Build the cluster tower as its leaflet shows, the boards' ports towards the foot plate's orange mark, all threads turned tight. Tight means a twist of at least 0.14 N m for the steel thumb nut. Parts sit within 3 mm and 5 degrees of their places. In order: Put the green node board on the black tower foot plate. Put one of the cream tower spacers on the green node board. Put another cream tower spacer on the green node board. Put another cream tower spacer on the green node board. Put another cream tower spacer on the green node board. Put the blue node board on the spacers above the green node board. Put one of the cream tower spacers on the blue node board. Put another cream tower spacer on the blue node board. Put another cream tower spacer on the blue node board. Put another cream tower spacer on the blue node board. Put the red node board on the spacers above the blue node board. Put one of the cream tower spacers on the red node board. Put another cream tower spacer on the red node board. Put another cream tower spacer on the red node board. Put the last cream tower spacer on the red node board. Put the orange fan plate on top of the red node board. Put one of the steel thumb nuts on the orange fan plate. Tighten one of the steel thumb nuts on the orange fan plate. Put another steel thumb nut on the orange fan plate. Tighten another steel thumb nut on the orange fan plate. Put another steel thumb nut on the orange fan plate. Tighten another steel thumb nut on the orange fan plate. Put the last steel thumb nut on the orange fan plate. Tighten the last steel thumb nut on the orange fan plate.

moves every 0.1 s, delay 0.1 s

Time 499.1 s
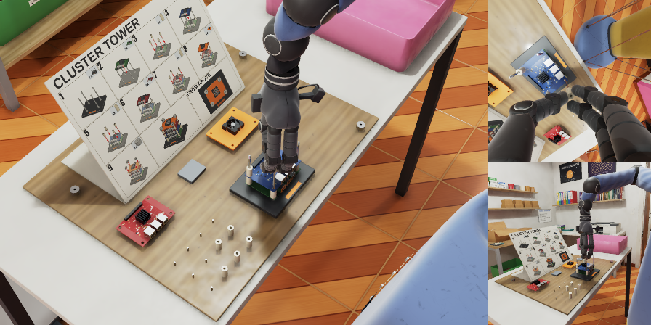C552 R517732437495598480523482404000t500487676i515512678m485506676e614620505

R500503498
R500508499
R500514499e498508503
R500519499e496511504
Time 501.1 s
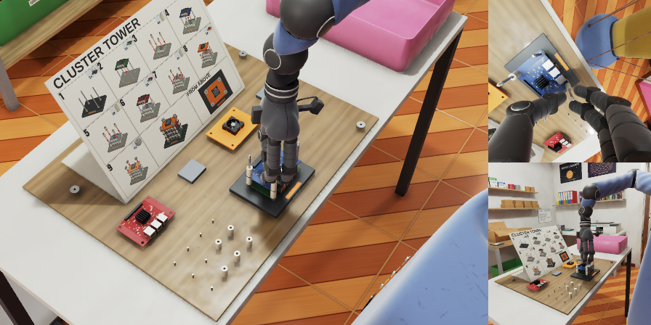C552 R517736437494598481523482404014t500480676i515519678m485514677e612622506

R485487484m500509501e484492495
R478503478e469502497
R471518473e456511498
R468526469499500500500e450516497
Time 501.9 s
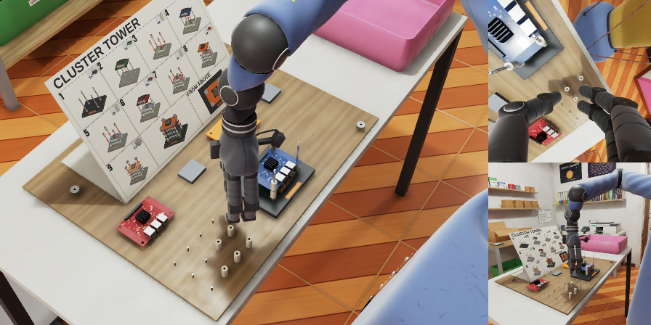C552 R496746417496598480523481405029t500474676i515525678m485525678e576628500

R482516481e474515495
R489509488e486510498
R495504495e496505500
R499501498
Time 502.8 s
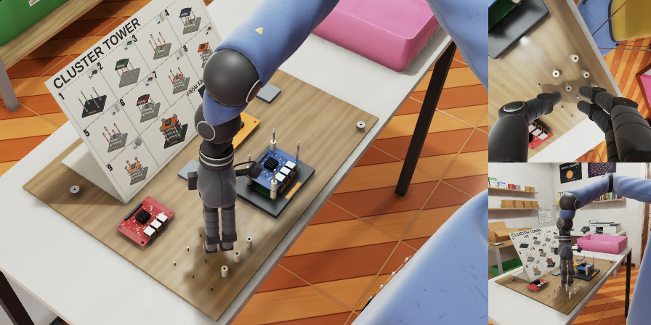C552 R489753410495598480523482405029t500474676i515525678m485525678e567632498

R501507499i500496500m500496500
R501510499t500504500i500496500m500496500
R500511498i500496500m500496500
R499510499t500504500i500496500m500496500
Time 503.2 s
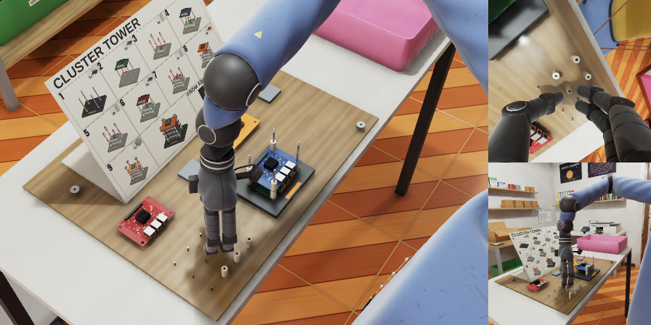C552 R489757410495598480523481405017t500480676i515519678m485519678e566635498

R500506499500500500500t500504500i500496500m500496500
R500502499i500496500m500496500
R500500498t500504500i500496500m500496500
Rt500504500i500496500m500496500
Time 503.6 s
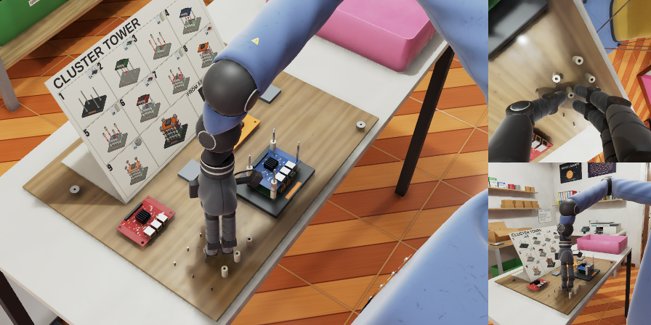C552 R489759410495598480523481405010t500483676i515515678m485515678e566637499

Ri500496500m500496500
R500499499t500501500i500499500m500496500
Rt500498500i500501500m500496500
Rm500495500
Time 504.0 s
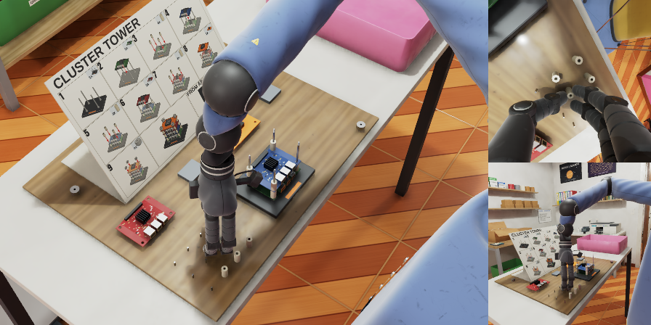C552 R489759410495598480523481405004t500486676i515513678m485511678e566637499

R500498499t500502499i500497499m500499499
R500496499t500506498i500495498m500499498
R501492500t500507498i500494498
R502488501m500499500
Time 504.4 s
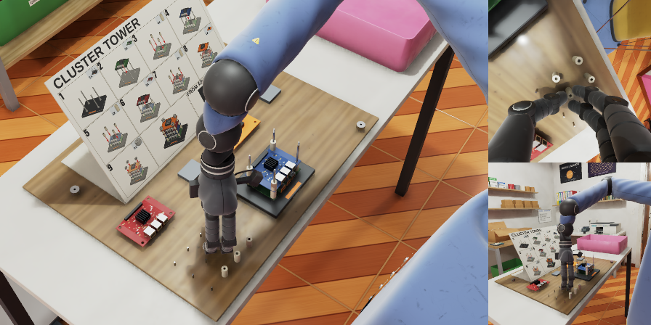C552 R489758410495598480523481405001t500487676i515513678m485508676e567636499

R506479506t500504499
R510471511t500503499e525480504
R515464516i500494498e534476505
R517460519t500504499e539475505
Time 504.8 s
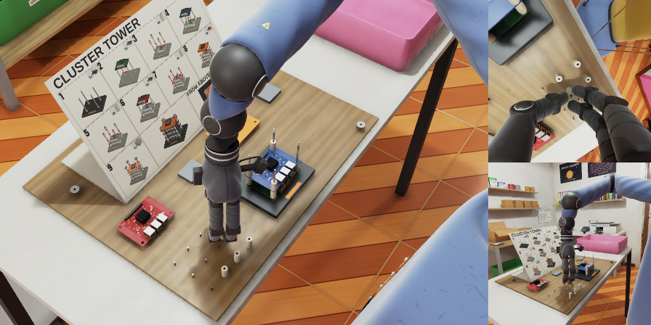C552 R493746415494598480523482405000t500487676i515513678m485507677e577628500

R519458521e543476505
R520460522e544478504
R523466525e546484505
R526474528e548490506
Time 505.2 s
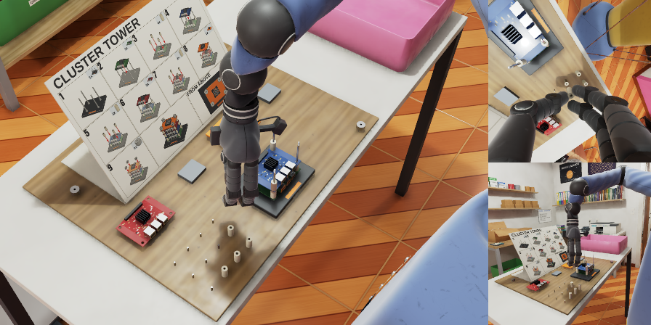C552 R501731423494598480523482404000t500488676i515513678m485507677e596618501

R529485532e550497508
R532493535e550502508
R534497537e552505508
R534498537e551506506
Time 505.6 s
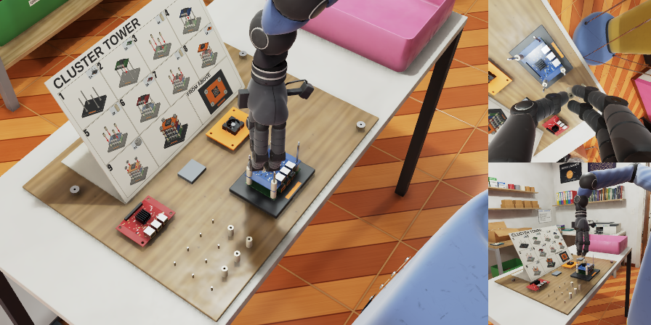C552 R514726438494598479523481405000t500488676i515513678m485507677e618618505

R531499533e545507504
R526500528e538506502
R518500520e526504500
R511499512
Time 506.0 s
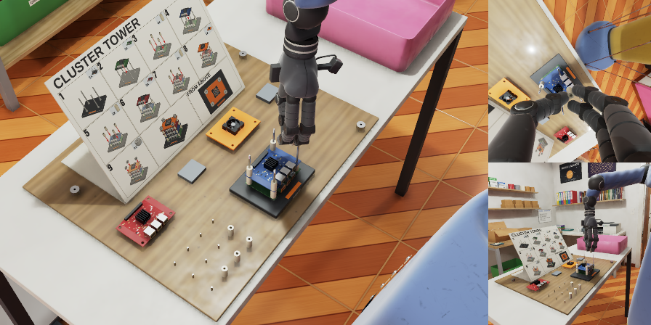C552 R528726453494598479523481405000t500488676i515513678m485507677e634620505

hold
R501499500
hold
hold
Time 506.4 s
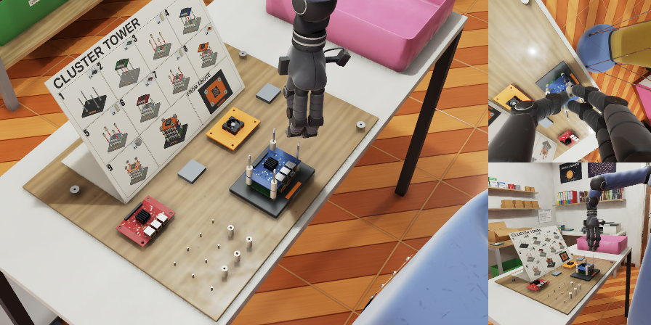C552 R529726454495598479523481405000t500488676i515513678m485507677e636620505

hold
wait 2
R499501498500500501500
R500503498500500503500
R501506499500500503500
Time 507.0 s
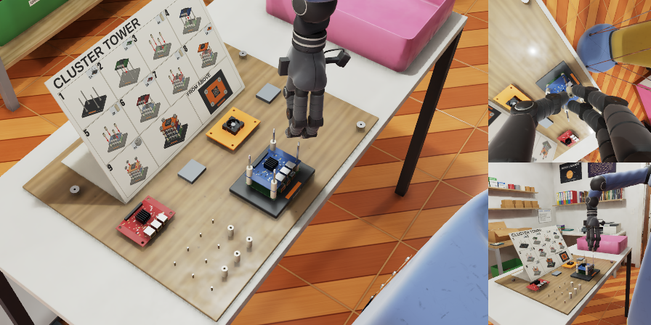C552 R529727454493598479524481405000t500488676i515513678m485507677e637621506

R500508499501500503500
R499508499
R500507498500500501500
R500504498
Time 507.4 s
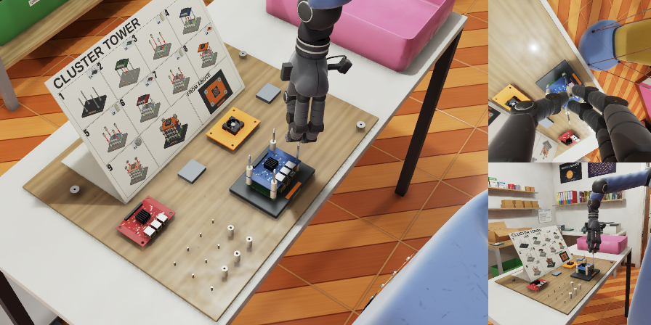C552 R529731454490597480524483405000t500488676i515513678m485507677e638624507

R500502499
hold
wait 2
R500500498
R500503498
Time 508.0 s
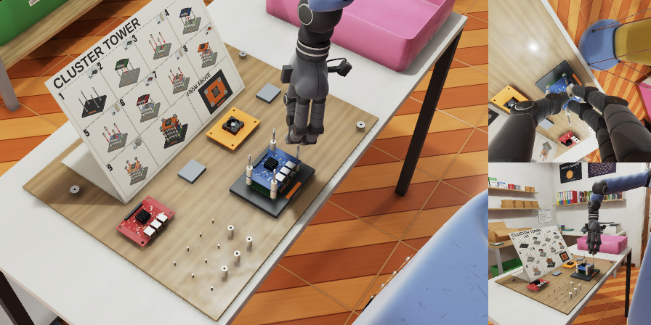C552 R529731454490597480524482405000t500488676i515513678m485507677e638625507

R500508499
R499514499
R500519499e498511505
R500522499e498512505
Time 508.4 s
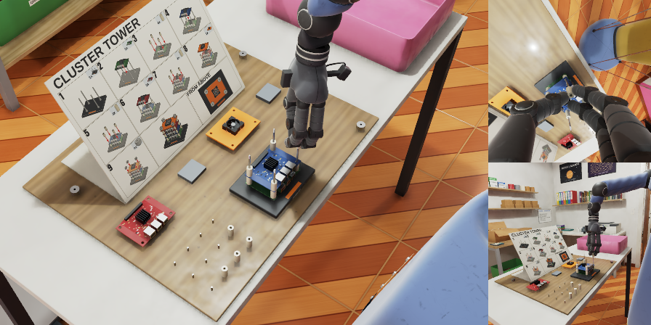C552 R529738454490597479524482405000t500488676i515513678m485507677e637628509

R500520499e498513505
R500516498e500512505
R500510498
R500505499
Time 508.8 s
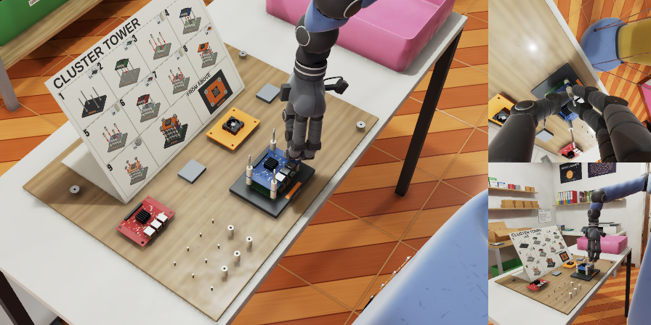C552 R529745454490597479524482405000t500488676i515513678m485507677e635632510

R500501499
hold
hold
hold
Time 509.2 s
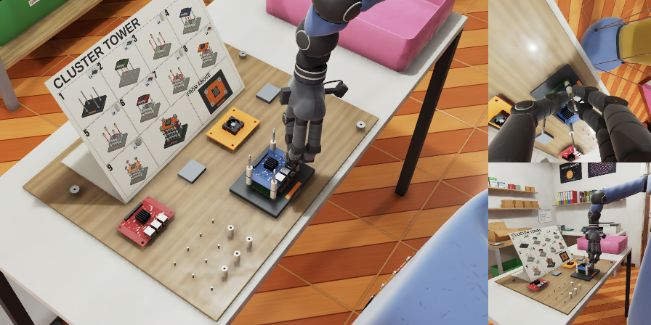C552 R529745454490597480524482405000t500488676i515513678m485507677e635633510

R500498499t500502499i500497499
R500497499t500501500i500499500
R500493498t500498500i500502500m500502500
R499489498t500497500i500503500m500503500
R499480499t500496500i500504500m500505500
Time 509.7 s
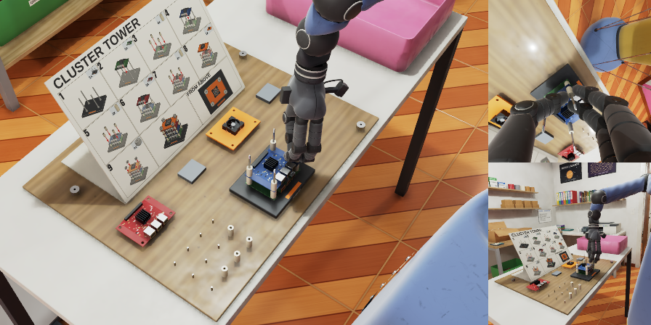C552 R529744454490597480524482405002t500486676i515515678m485508677e636631510

R499470499t500492500i500507500m500511501
R498462498t500485500i500515500m500519501e509480491
R496460496500499500500t500478500i500521500m500525501e505477490
R487465493501496499500t500474500i500526499m500528500
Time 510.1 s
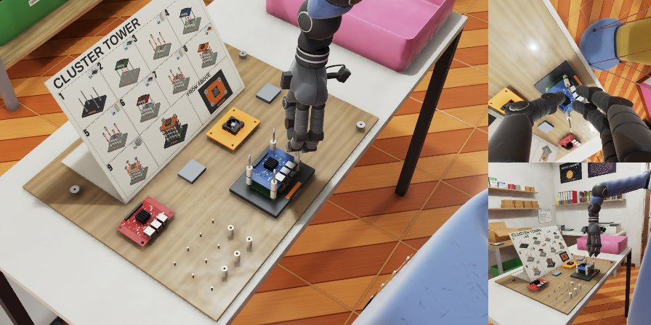C552 R529731454490597480524483405027t500475676i515526678m485522678e638623506

R476474489502494499500t500473500i500527499m500528500
R463486484502491498500t500478500i500522500m500523500
R455494480503489498500i500513500m500515500e440484492
R451502478504488499500e435486489
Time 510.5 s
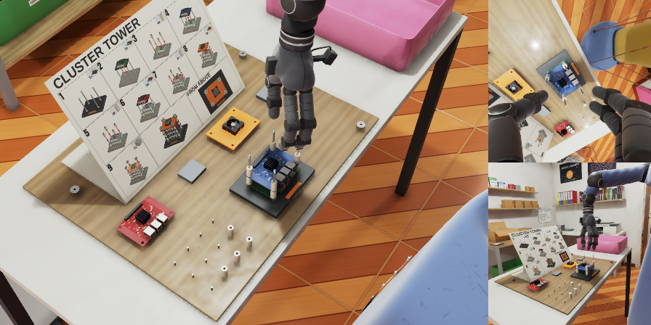C552 R517722449494598481534485407088t500444677i515556678m485554678e619615503

R452506478504488499500e436491488
R454512478504487500500e437498487
R454518479504487500500e438502486
R455524480504488500500e439506485
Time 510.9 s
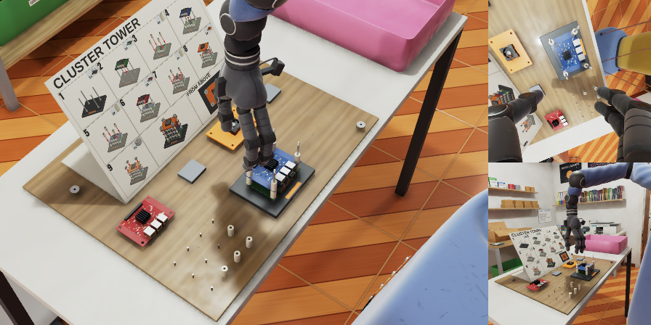C552 R494727440500599487553489416095t500441677i515558678m485558678e590612497

R456526480504488501500e441508483
R456526480504488501500e443509481
R456526480504488501500e445510479
R456526480504487502500
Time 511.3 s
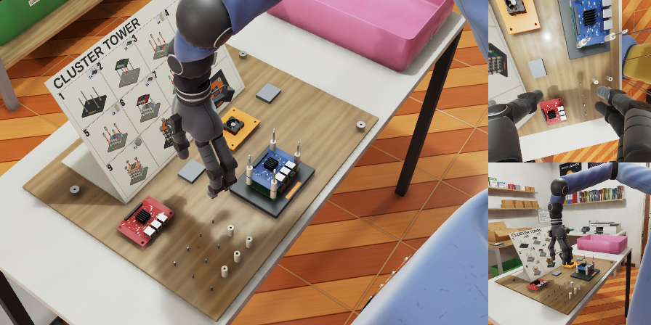C552 R477737433502600491565492425095t500440677i515558678m485558678e564615488

R458526481504488502500
R461524483504489502500
R467520485504491502500
R476513489503493502500
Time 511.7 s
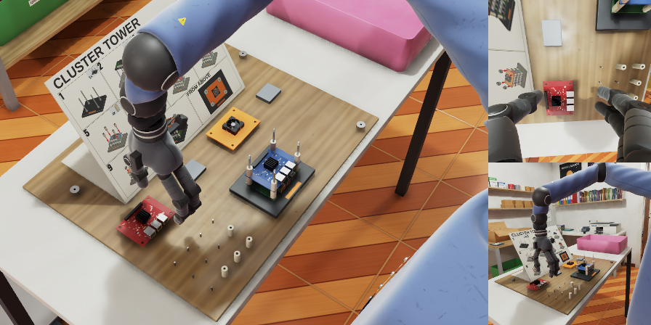C552 R458749425502600497579497438095t500440677i515558678m485558678e544620477

R486508493502496501500e485503489
R494503497
R498500498
R500499499500500501500
